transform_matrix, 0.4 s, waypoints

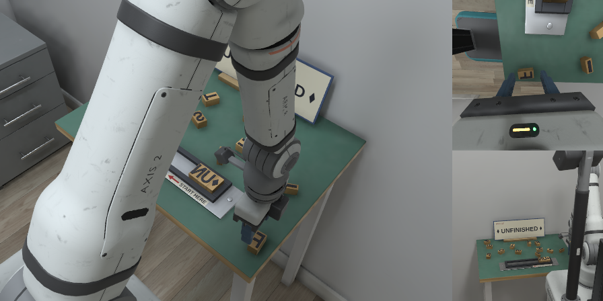R 404 -13 59, 0 1 -100, 99 14 0, 54. Camera 36 -217 745, 52 41 -75, 66 -75 5
matrix: -0.143 0.990 0.003 0.404 0.990 0.143 0.006 -0.013 0.005 0.004 -1.000 0.059; gripper: 0.054

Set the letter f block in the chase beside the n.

matrix: -0.158 0.987 0.003 0.402 0.987 0.158 0.004 -0.027 0.003 0.004 -1.000 0.047
